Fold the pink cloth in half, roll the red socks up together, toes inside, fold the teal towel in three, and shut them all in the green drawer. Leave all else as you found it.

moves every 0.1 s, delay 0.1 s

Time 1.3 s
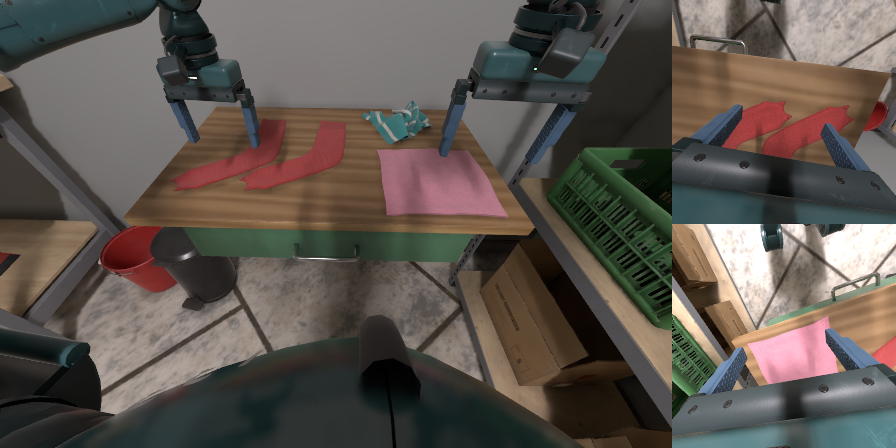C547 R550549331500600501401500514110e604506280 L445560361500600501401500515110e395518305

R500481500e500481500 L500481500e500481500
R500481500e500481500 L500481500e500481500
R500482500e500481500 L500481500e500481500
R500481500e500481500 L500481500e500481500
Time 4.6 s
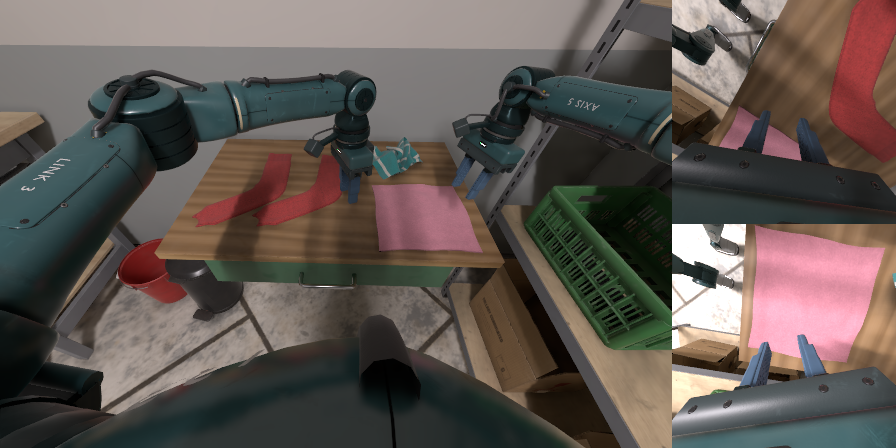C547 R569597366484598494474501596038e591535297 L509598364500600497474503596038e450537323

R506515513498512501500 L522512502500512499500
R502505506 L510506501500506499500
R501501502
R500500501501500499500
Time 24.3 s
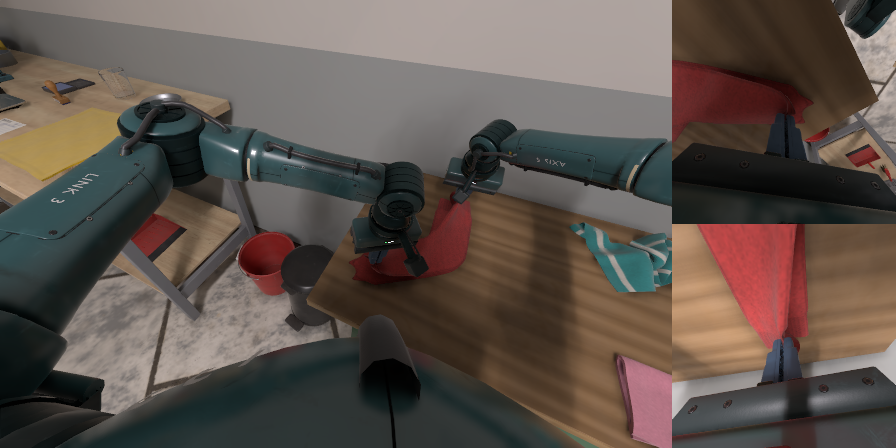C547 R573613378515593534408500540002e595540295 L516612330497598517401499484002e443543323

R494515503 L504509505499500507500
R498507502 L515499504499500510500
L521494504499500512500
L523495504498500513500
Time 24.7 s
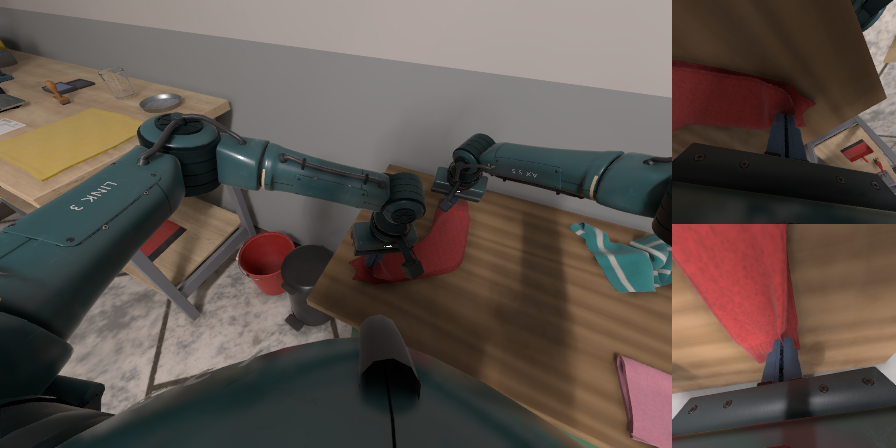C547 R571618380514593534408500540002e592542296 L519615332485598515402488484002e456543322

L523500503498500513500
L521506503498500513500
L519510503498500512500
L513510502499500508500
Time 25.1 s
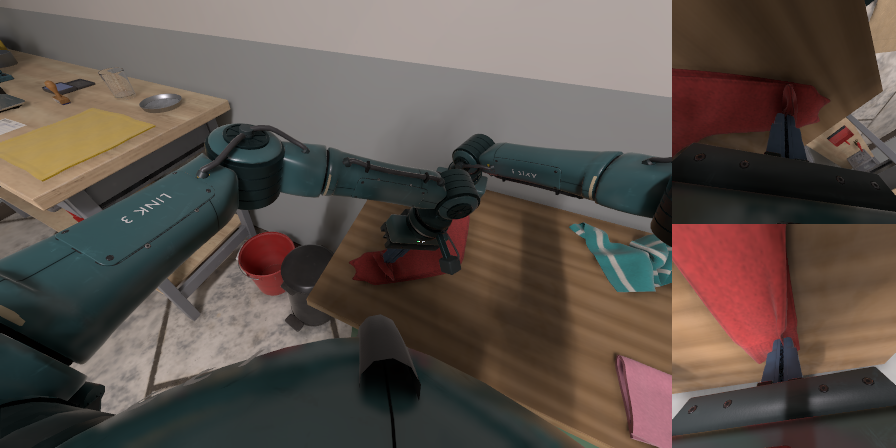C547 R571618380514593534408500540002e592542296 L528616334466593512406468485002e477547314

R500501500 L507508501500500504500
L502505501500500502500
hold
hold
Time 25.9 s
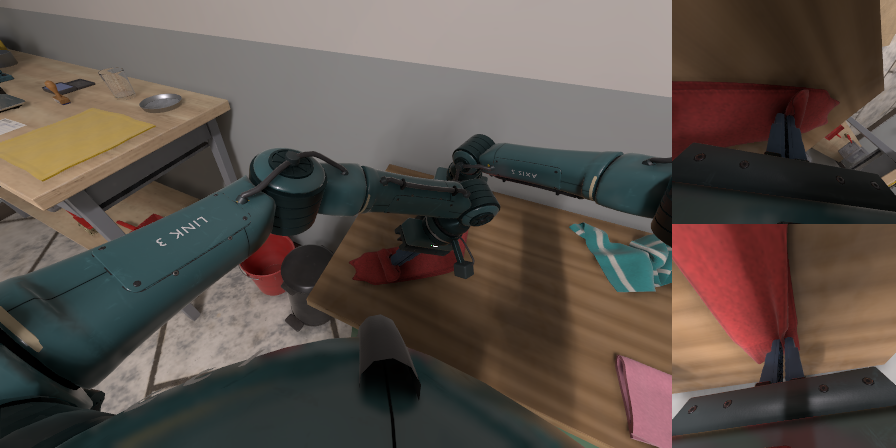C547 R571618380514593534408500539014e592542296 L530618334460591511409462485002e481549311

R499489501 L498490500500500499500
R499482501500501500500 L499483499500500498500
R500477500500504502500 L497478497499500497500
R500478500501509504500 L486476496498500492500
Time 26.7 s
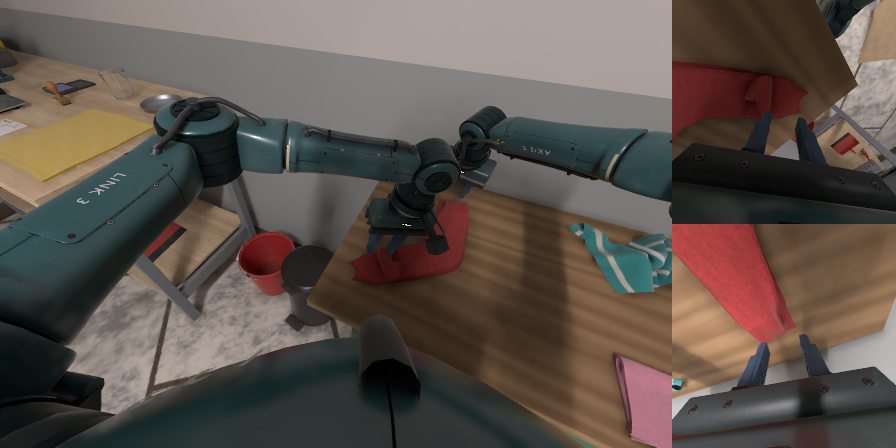C547 R571606380515594530424491564042e592537296 L514602331487599505402488488034e446538323

R494489496500527509500 L446481489495500487500e418497496
R491487493500529509500e498497501 L444482489497500492500e428495488
R490485491501530509500e499493500 L442485489e436493484
R488485490500531509500 L441486489
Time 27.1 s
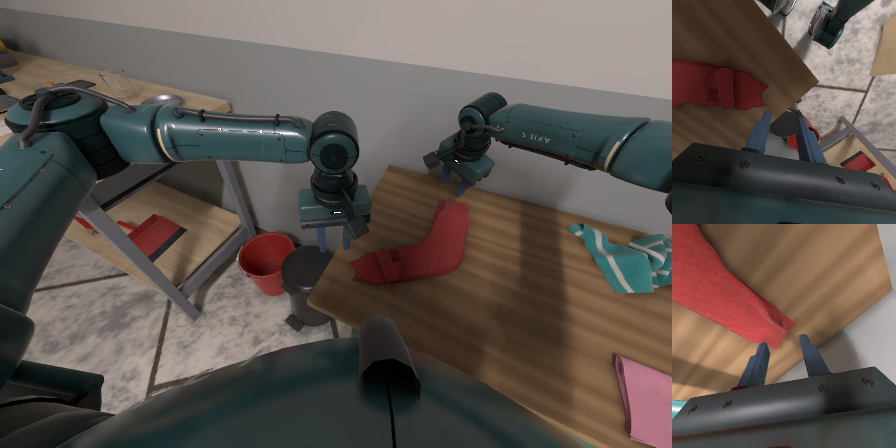C547 R567600377513596524460483590042e591534297 L490594326501600501401501488034e414536319

R487484490500531509500 L441486488
R483488487500529509500 L442488489
R478491484500525507500 L446490490
R470498477499517505500 L451494491
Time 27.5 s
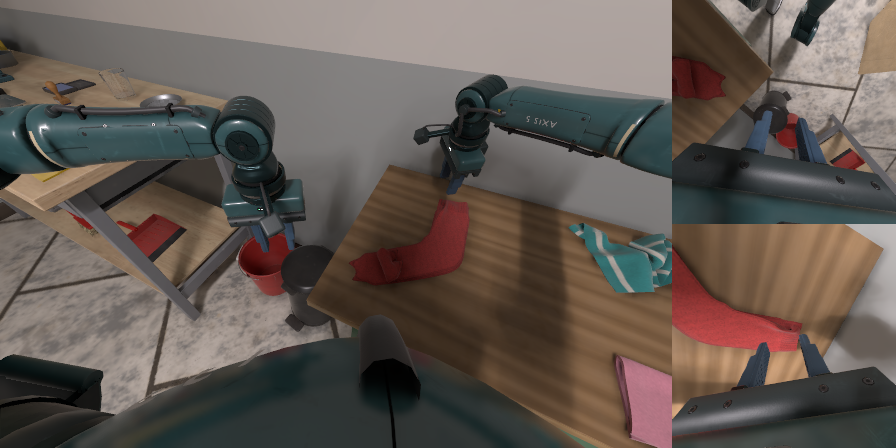C547 R560595371511598519503481598042e592531297 L466589321501600501401501488034e391534306

R462505471500509503500 L457498492
R457509466500507502500 L463500493
R454511464499510502500 L468501494
R453511463498522504500 L477502496
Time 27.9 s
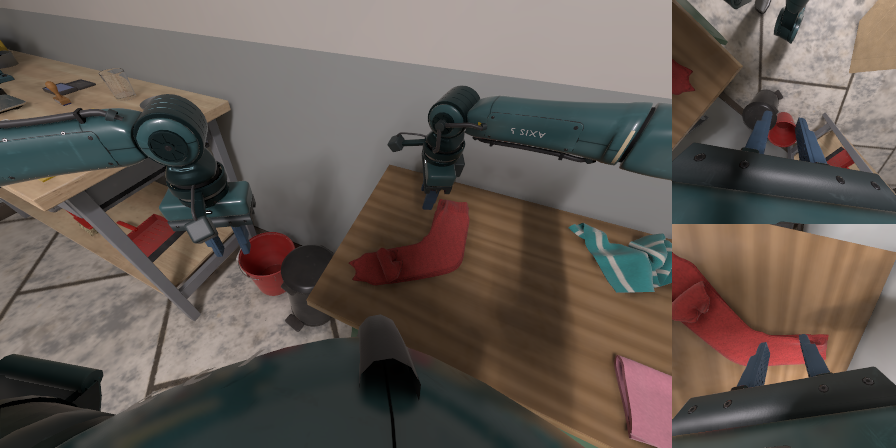C547 R542597357509598517517481597042e591530297 L449588318501600500401501488034e378535292

R453511463498535506500 L486501497
R453511464498545507500
R454513464497551507500e478507510 L499500500
R455516465497552507500e476509510
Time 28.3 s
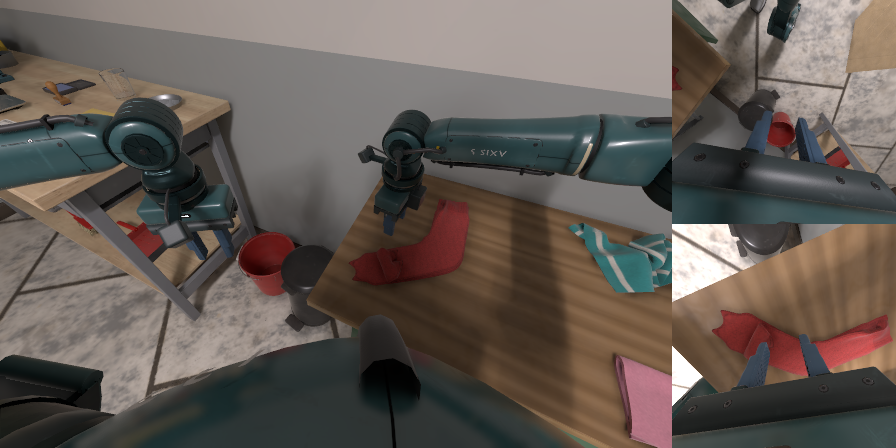C547 R522602341508599508572489569042e582533301 L446589318500600500401500488034e376536288

R459517468497548505500e478509508
R469515475498538504500e483511506
R480509485499525502500
R490505493499513501500
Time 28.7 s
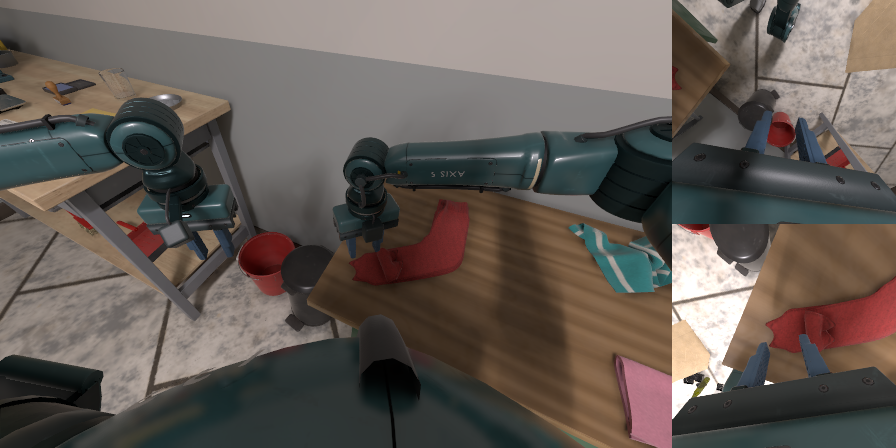C547 R508608331504600501598495520042e575537304 L446589318500600500401500488034e376536289

hold
R500500500
hold
hold
hold
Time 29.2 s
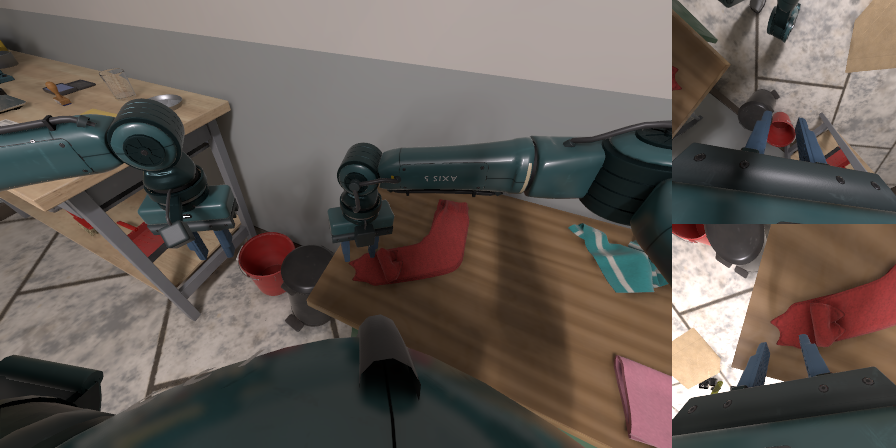C547 R507609330504600500599496516042e574537304 L446589318500600500401500488034e376536289

R499504499
R499509498
R498516497500500501500
R497520497
R497521497
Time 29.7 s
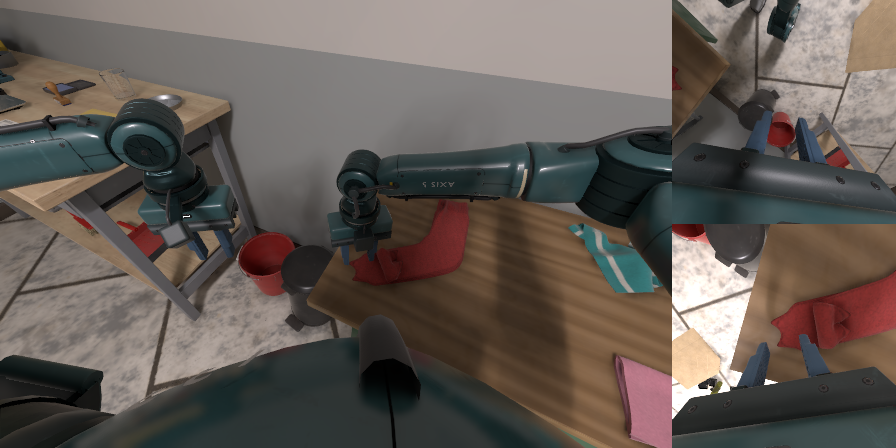C547 R507614329503600500599497516042e573541304 L446589318500600500401500488034e376536289

R498518498
R499514499
R499511500
R500508500
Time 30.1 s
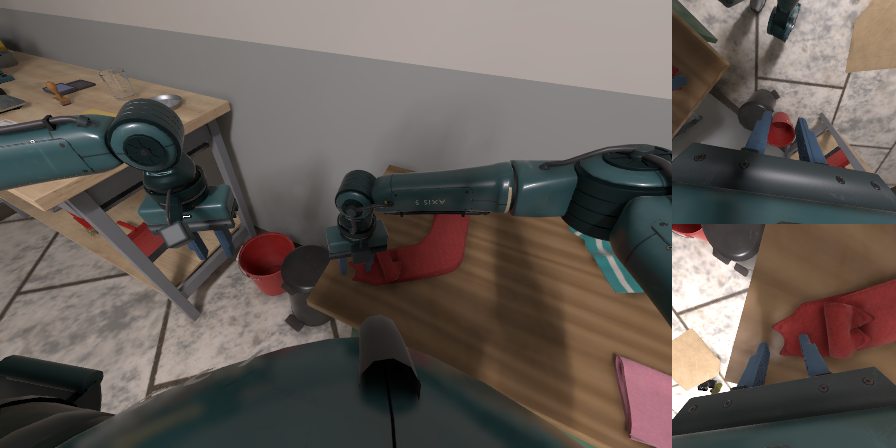C547 R506621328503600500599497516042e572545304 L446589318500600500401500488034e376536289

R500505500
hold
hold
R502503500500500500460
R505502501500500500460
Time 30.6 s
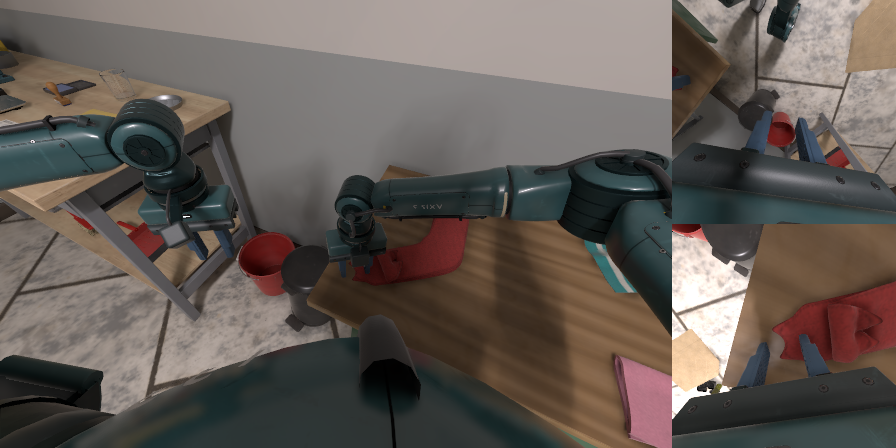C547 R506622328503600501599497516042e572545304 L446589318500600500401500488034e376536289

R507502501500500500460
R507502501500500500466
R507502501
R507502500
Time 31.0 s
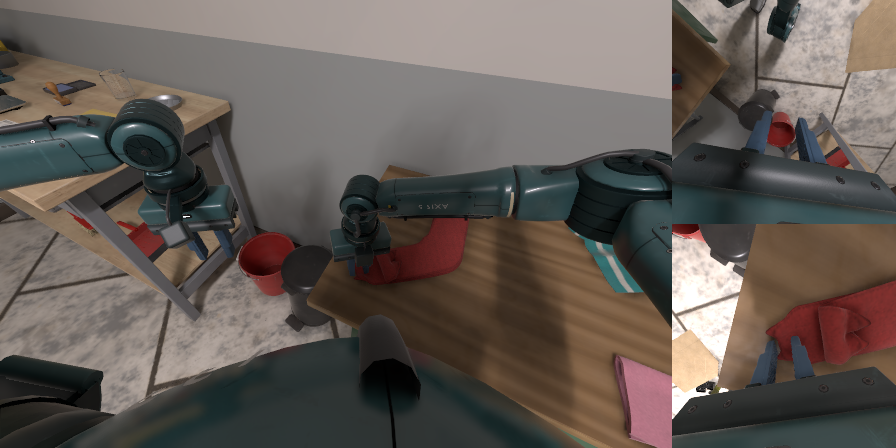C547 R508622329503600501599496516012e574545304 L446589318500600500401500488034e376536289

R505503500
hold
hold
R503497500499500503500
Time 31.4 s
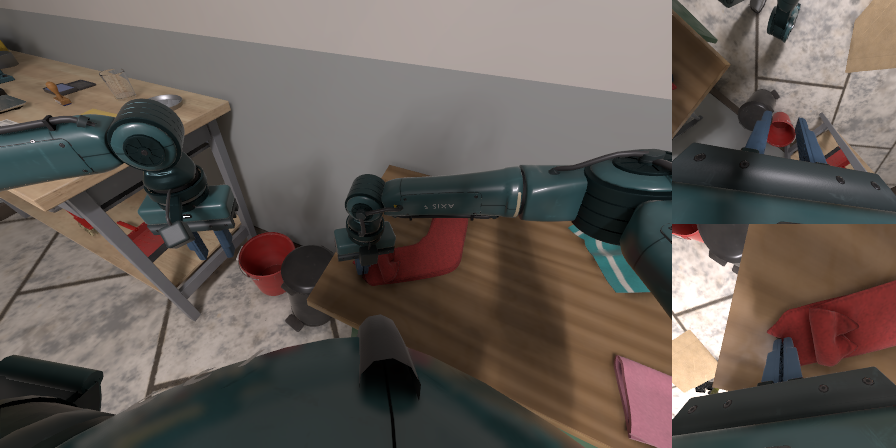C547 R510622329503600501599497516002e576545303 L446589318500600500401500488034e376536289

R508493500498500507500
R513488502497500515500
R517485502496500522500
R521486503495501528500
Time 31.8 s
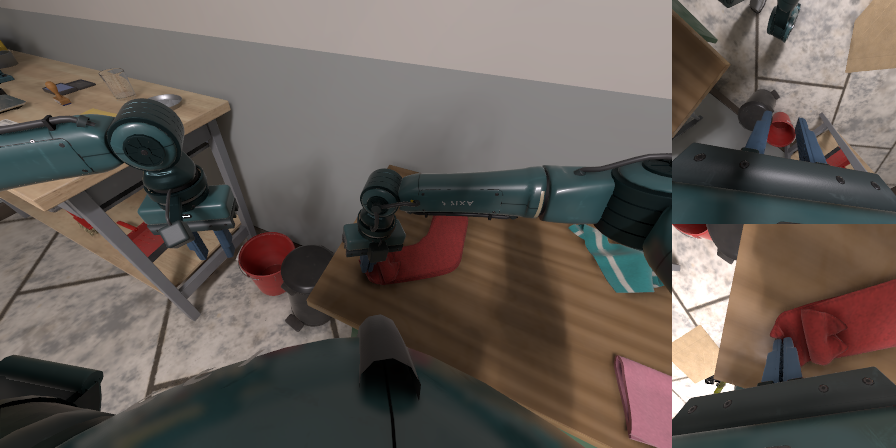C547 R514618330488599498598513516002e589545298 L446589318500600500401500488034e376536288

R524489504494501531500
R526494505495501531500
R527500505496501530500
R524505505496500527500
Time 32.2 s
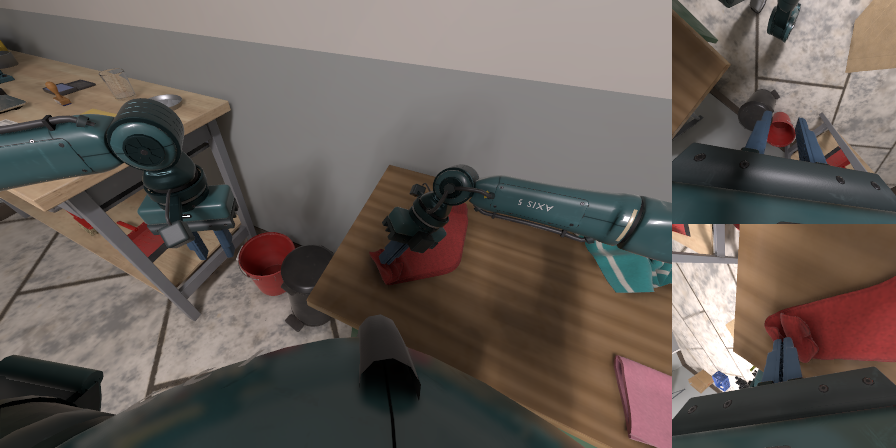C547 R525614332446584491583555512002e607556282 L446589318500600500401500488034e376536288

R520507504497500523500
R512508502498500516500
R504507500499500510500
R500504500499500505500
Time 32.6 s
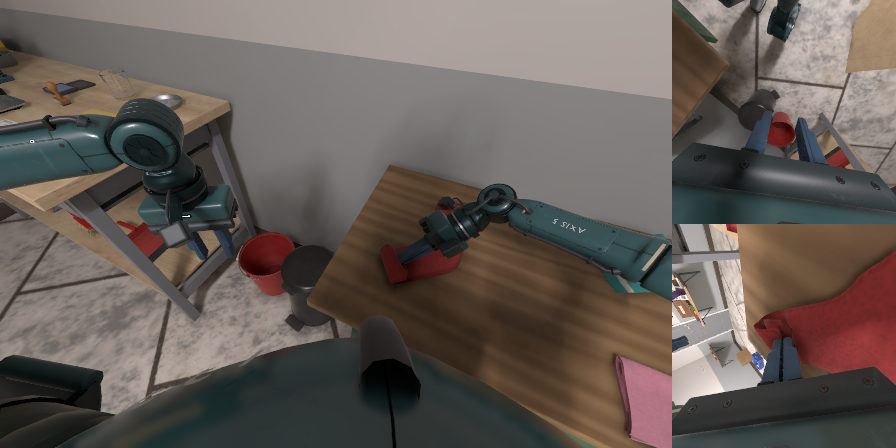C547 R532617333424564488563577510002e609564276 L446589318500600500401500488034e376536288

hold
hold
hold
R500500500
R499500500500500500540
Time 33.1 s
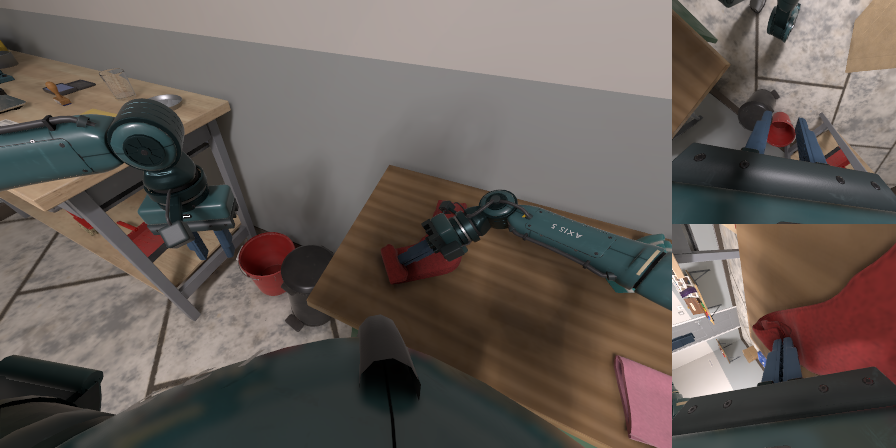C547 R532617333422562487561579509002e609565276 L446589318500600500401500488034e376536289

R498499500
R498496500
R499493500
R504490500501500499500
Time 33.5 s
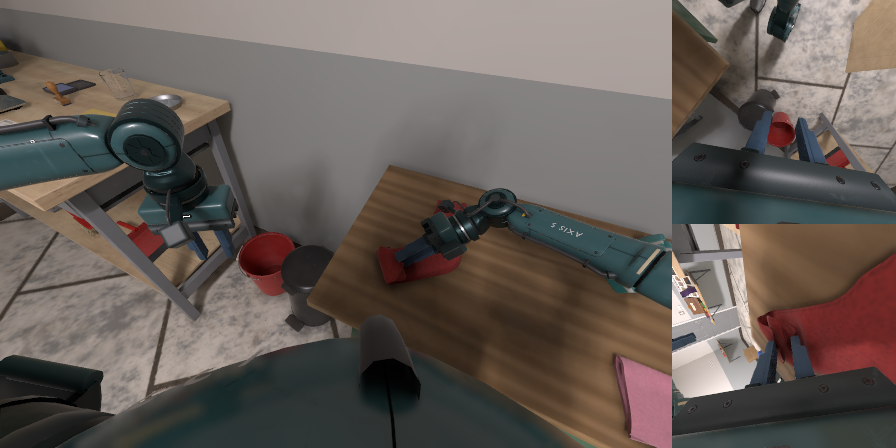C547 R531615333422561487561579509030e610564276 L446589318500600500401500488034e376536289

R509487501501500497500
R509484502502500489500
R504484501503499479500
R496486499504499469500
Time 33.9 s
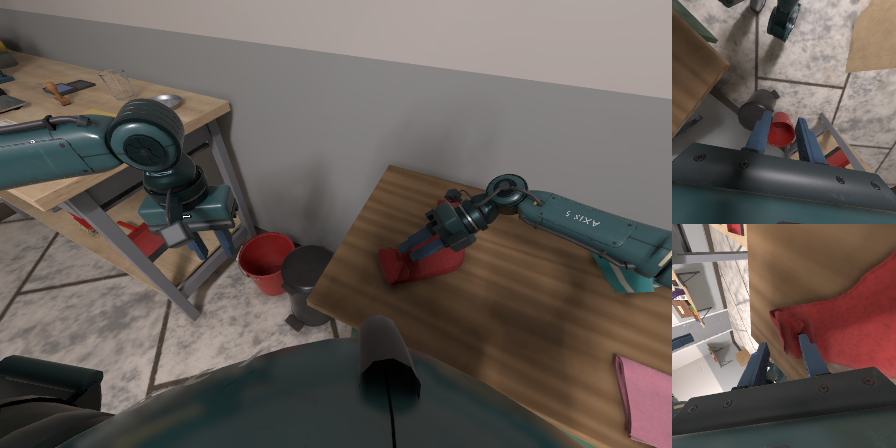C547 R534609333434574489573567512042e611557277 L446589318500600500401500488034e376536289

R487490498505499460500
R480495498506500457500
R477498498507500457500
R479500499506500463500
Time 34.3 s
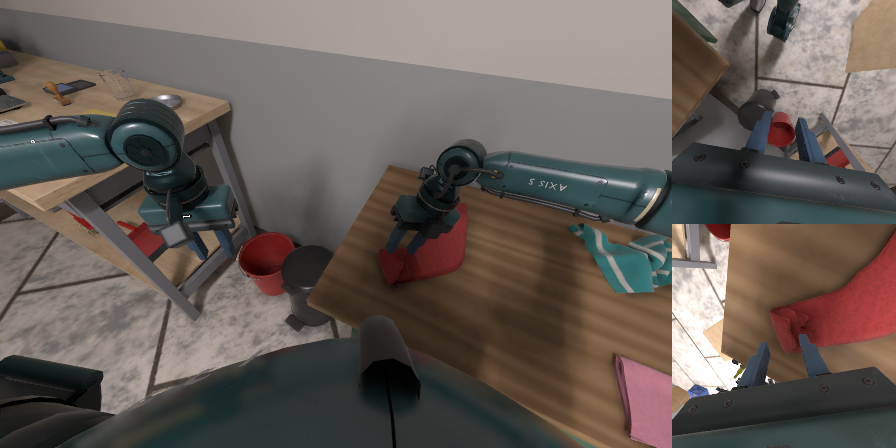C547 R526607332488599498598512516042e596540294 L446589318500600500401500488034e376536289

R485500499505500474500e451481526
R491500499503500485500e468487514
R496500499501500494500e485495506
R499500500
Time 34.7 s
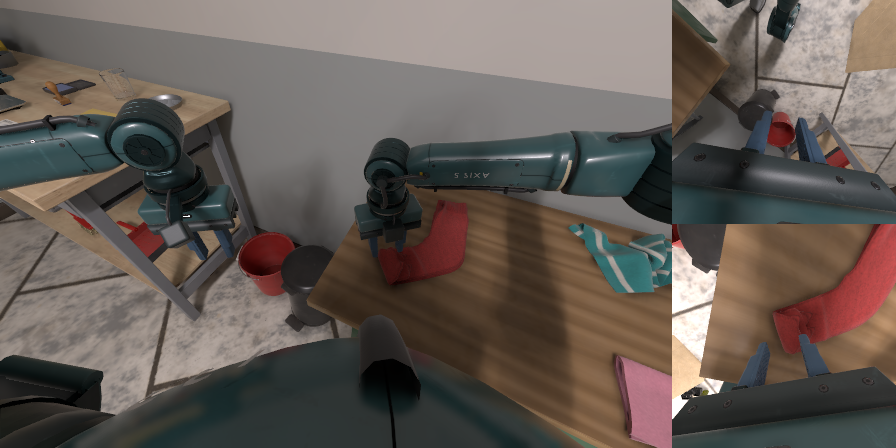C547 R522607332514599503598485516042e581534302 L446588318500600500401500488034e376536289

hold
hold
hold
R500504499
R500510497
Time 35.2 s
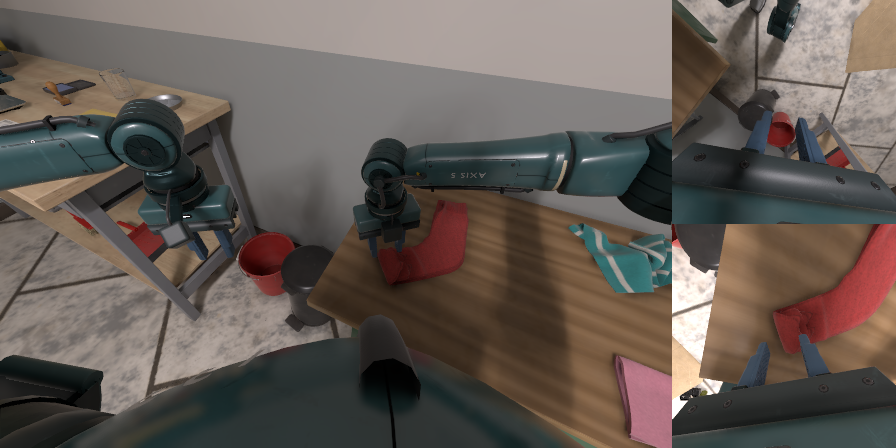C547 R522607332514599502598486516042e581535302 L446589318500600500401500488034e376536289

R501517495
R501522495
R501522496
R500519497500501500500
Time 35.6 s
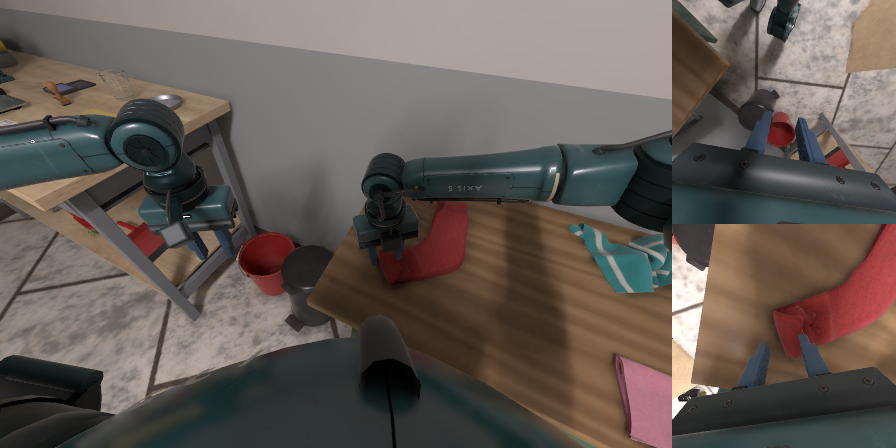C547 R522615330514599502598486516042e581540302 L446589318500600500401500488034e376536289

R500516498
R500512499
R500508500
R500505500
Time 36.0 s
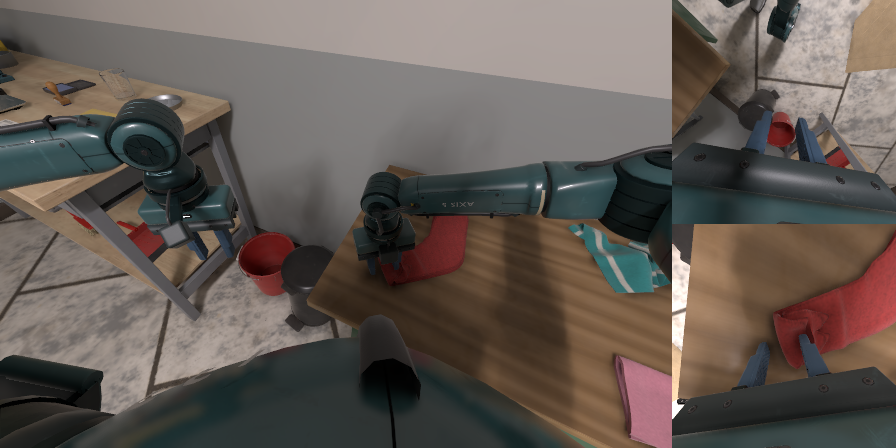C547 R522621330514599502598486515042e580543302 L446589318500600500401500488034e376536289

hold
hold
R501503500499500500460
R503503500499500500460
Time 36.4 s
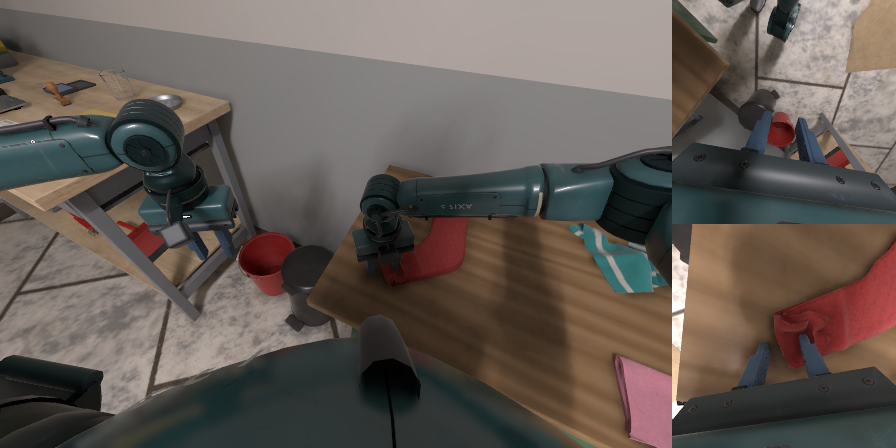C547 R522621330514599502598486515038e580543302 L446589318500600500401500488034e376536289

R506502500500500500462
R507502500
R506503500
R506503500499499501500
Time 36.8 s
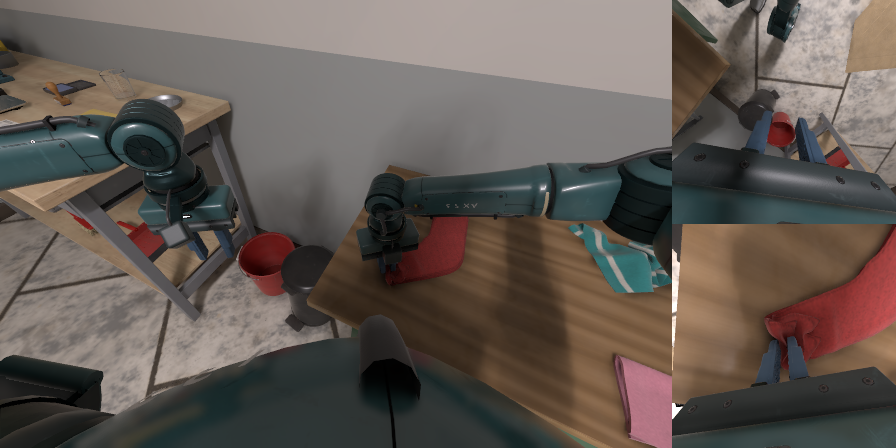C547 R524621330514599503598485514004e582542301 L446589318500600500401500488034e376536289

R506502500
R505502500
hold
hold
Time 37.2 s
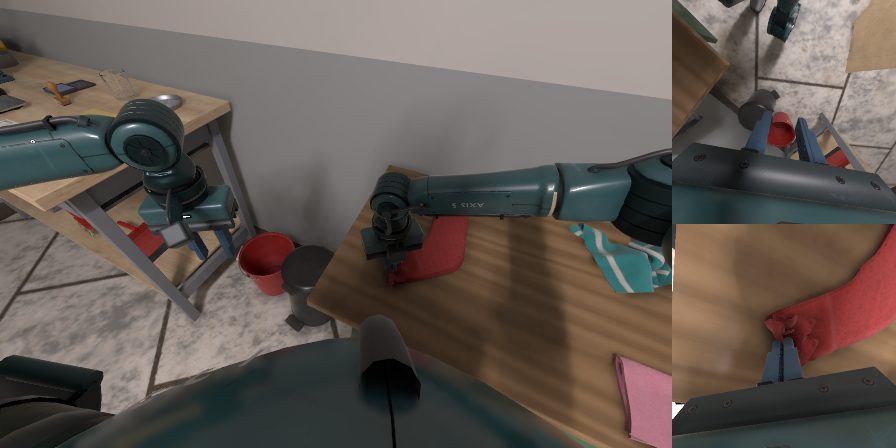C547 R526621330514599502598486515003e584542301 L446589318500600500401500488034e376536289

R503497500499500504500
R506494501498500510500
R510489502497501517500
R513483503497501523500
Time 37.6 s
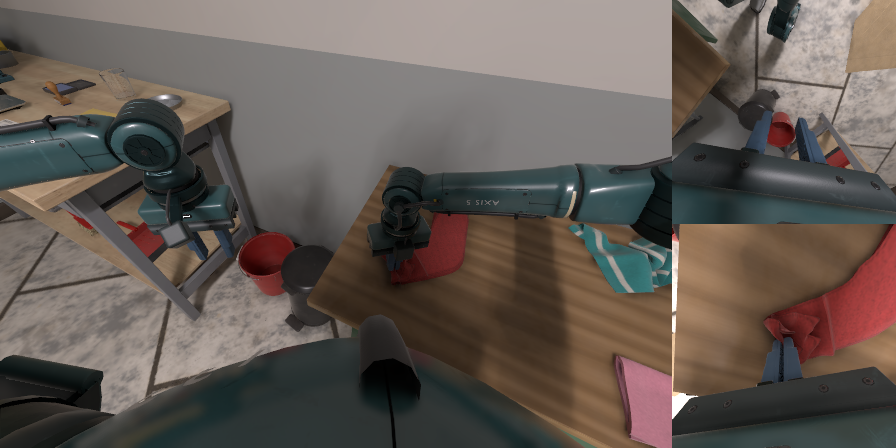C547 R528618331500600499599500515002e592542296 L446589318500600500401500488034e376536288

R517480505496500527500
R519483505496500529500
R522489507496501528500
R525493509497501528500
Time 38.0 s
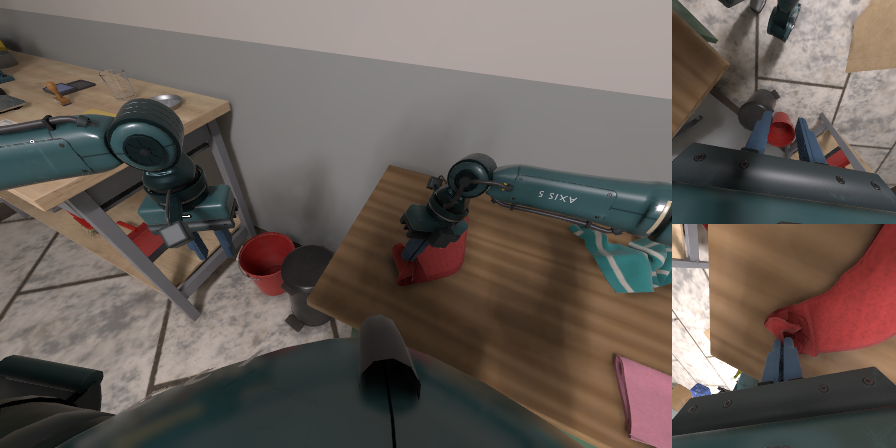C547 R536612332461592493591540513002e609548283 L446589318500600500401500488034e376536288

R527497511497501527500
R528501512498501525500 L500500500
R526505512499501521500
R522508510499501516500
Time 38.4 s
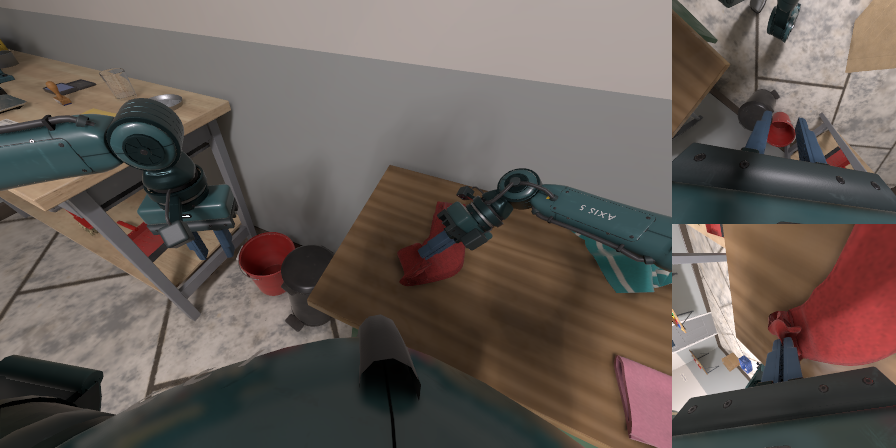C547 R545614334430570488569571511002e614558275 L446589318500600500401500488034e376536288

R515509508500502511500
R509507507500502506500
R507503506
R507501505501501499500
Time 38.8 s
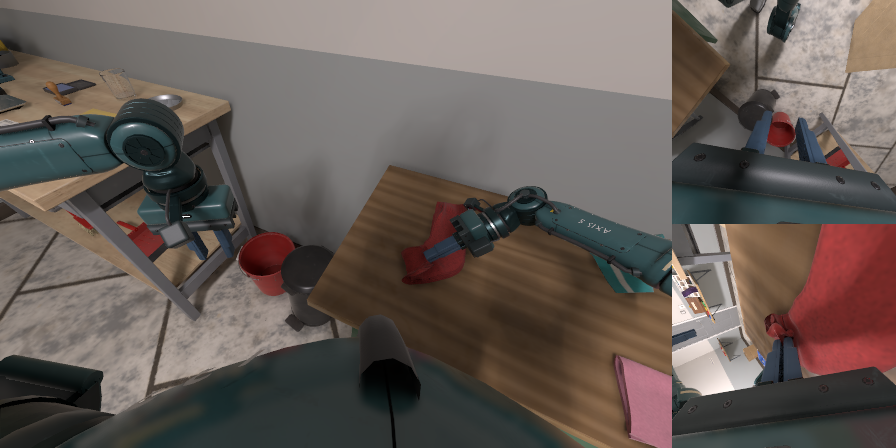C547 R547617335421560487560580509003e612563274 L446589318500600500401500488034e376536289

hold
hold
R507498506501501498540
R507497507
R509493507501502498500
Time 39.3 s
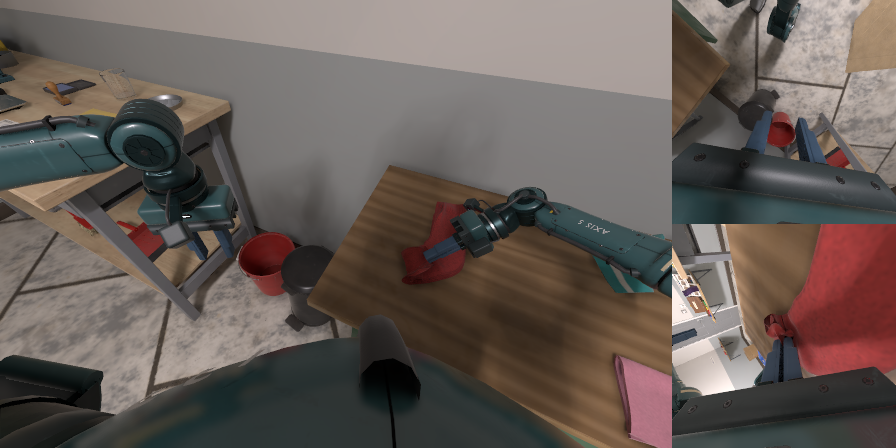C547 R548617336422561488560579509008e612562274 L446589318500600500401500488034e376536289

R505490503501501498500
R507485502501500494500
R510482502501500489500
R504482501503500479500
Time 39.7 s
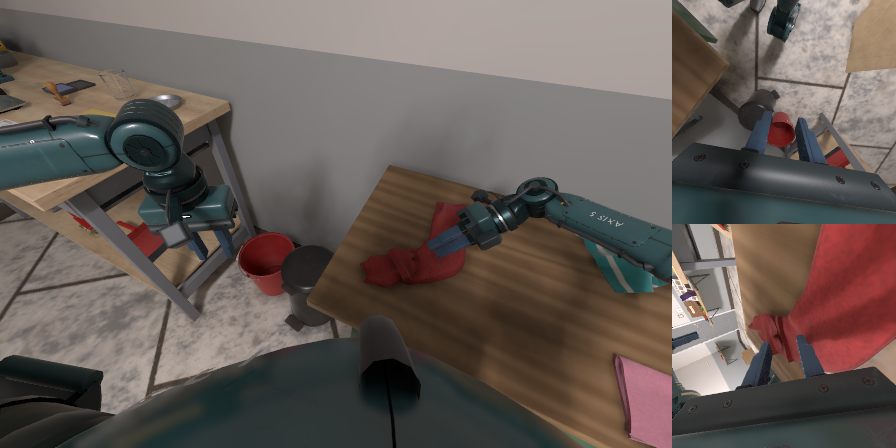C547 R551611338426566490565575510042e614557273 L446589318500600500401500488034e376536288

R495484499504499469500
R486488498504499461500
R481493497505500457500e475460535
R477498497506500457500e461465543
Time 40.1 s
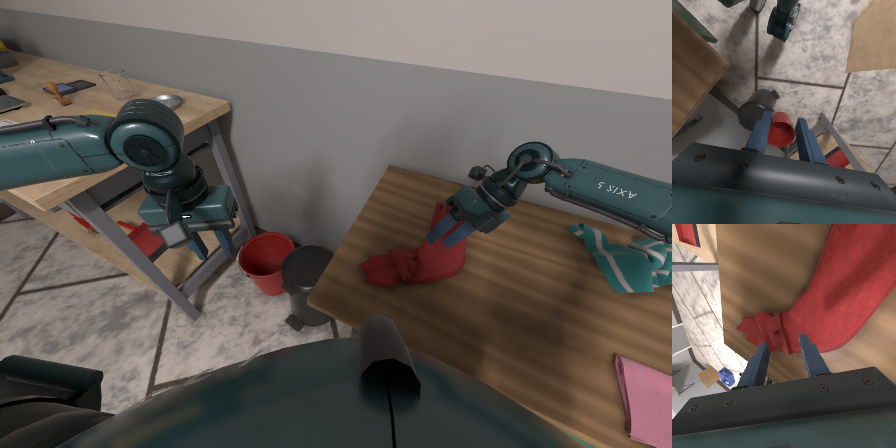C547 R548605337465594495593535514043e610542283 L446589318500600500401500488034e376536289

R476501497506500460500
R479501498505500469500
R486501498503501479500
R494500499502501490500
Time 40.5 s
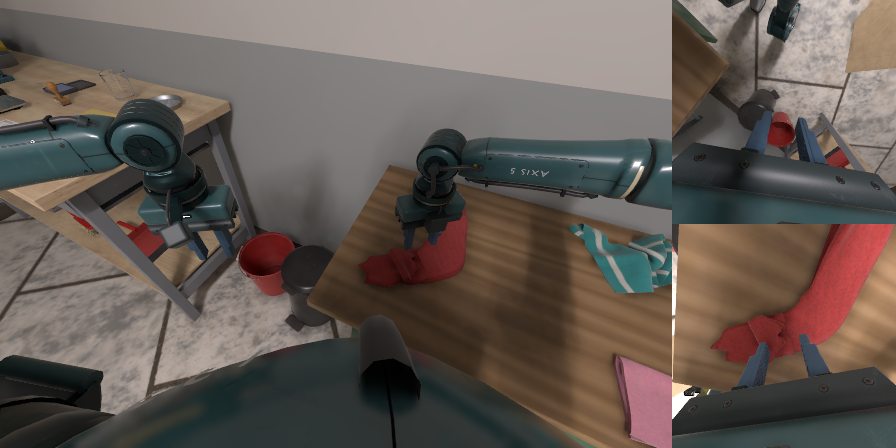C547 R539606336516599503598483514043e591534297 L446589318500600500401500488034e376536288

hold
hold
R500500500
R499500500500501500495
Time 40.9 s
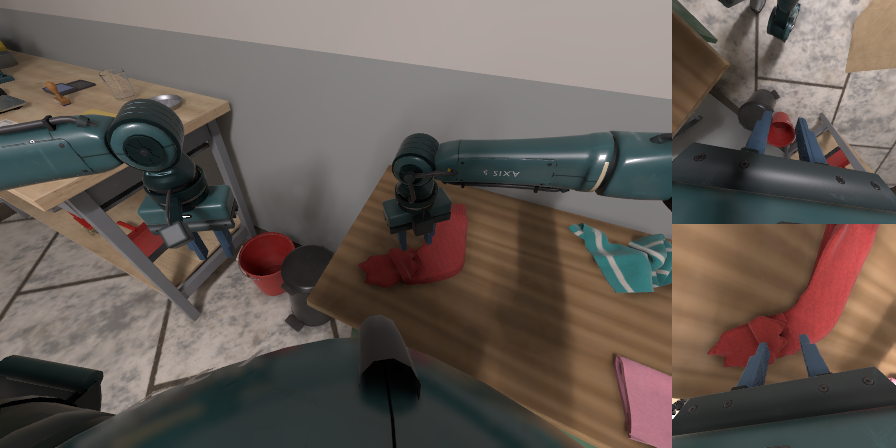C547 R538606336522598504597478513043e589534298 L446589318500600500401500488034e376536288

R498501498501506500500
R497502495502513501500
R494504492505524503500
R491505489508534504500
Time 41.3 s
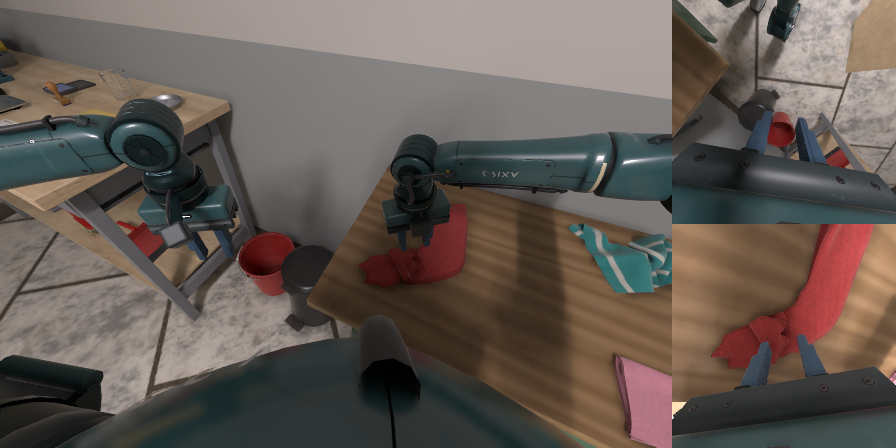C547 R537606335521598504598479499038e590535298 L446589318500600500401500488034e376536288

R489505487509539504500
R489505487509541504500
R489506486508543504500
R488506486508543505500e500505500
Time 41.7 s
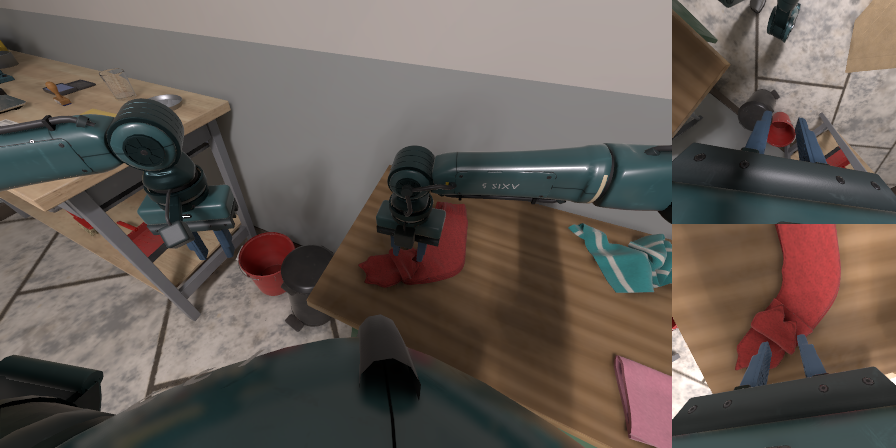C547 R532609329517598505581489442038e590538298 L446589318500600500401500488034e376536288

R489505487507541504500
R490504488506538504500
R492504490505530503500
R495502494503519502500
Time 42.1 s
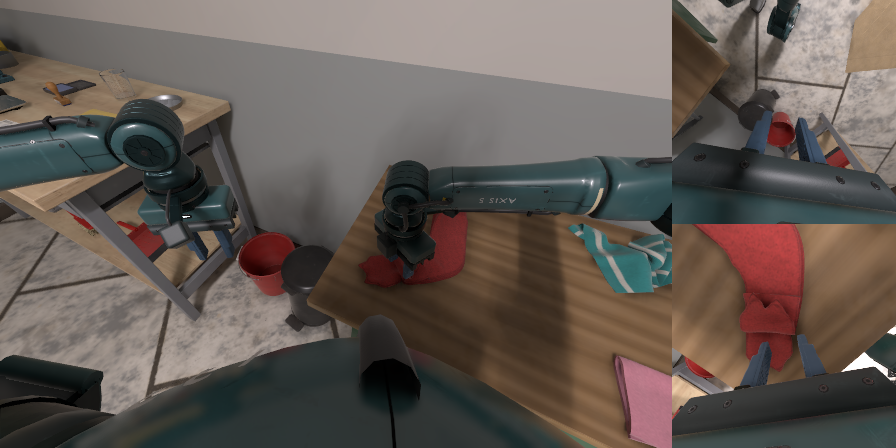C547 R528611324513599506536500407038e590540298 L446589318500600500401500488034e376536288

R498501497501509501500
hold
hold
R500500500500500500500
